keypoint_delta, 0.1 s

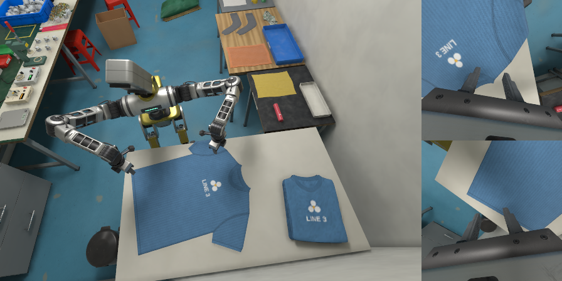R -479 973 361, 0 100 0, 88 0 -48, 49. L -4 1012 501, 0 100 0, 50 0 87, 50. Base. Camera 1981, -4 88 48, 100 4 0

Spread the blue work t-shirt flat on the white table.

R491528494506500508496500492 L518521500491500503507500495 B500500500
